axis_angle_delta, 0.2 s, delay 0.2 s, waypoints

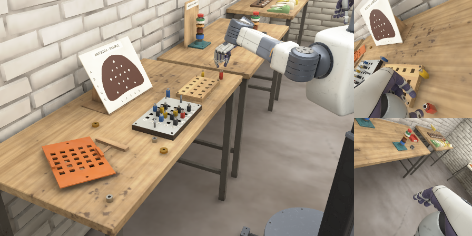R 398 -341 328, 0 0 -100, 88 -48 0, 96, tips 15 -12 123, 21 106 124, 4 106 125, -13 107 122, -28 104 102. L 674 125 83, 0 0 -100, -15 -99 0, 13, tips 15 -27 124, 15 -67 126, 7 -43 74, -10 -40 66, -21 -40 59. Base. Camera -732 1107 726, 77 -40 -49, -46 -89 0

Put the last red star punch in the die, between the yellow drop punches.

right position: -0.1 0.0 0.1
left position: 0.3 -0.4 -1.1; rotation: -0.35 -0.88 -0.33 0.4; gripper: 1.3; thumb: 0.0 0.0 0.0; index: 0.0 0.0 0.0; middle: 0.0 0.0 0.0; ring: 0.0 0.0 0.0; little: 0.0 0.0 0.0
base: 0.0 0.0 0.0
